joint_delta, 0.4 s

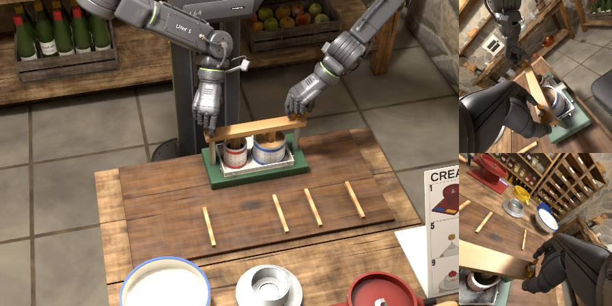R joints 118 20 -128 126 64 -76 132, 447 -83 178, 0 -1 -100, 92 -38 0, 28, tips 10 11 105, 14 66 107, 5 36 61, -8 34 54, -18 33 49. L joints 105 56 -116 113 117 -43 -43, 446 141 181, 0 0 -100, -11 99 0, 27, tips 16 -12 106, 12 -68 106, 6 -36 62, -8 -34 55, -17 -33 49. Torso joints 682. Base. Camera 1569 -291 1258, -68 15 -72, 22 98 0

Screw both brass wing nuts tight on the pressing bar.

R633658448594486602297520t503487499i499515498m500500501r500499502l500500502 L683679432635317463876522t497515499i501486499m500500500r500500500l500500501 T499 B500500500
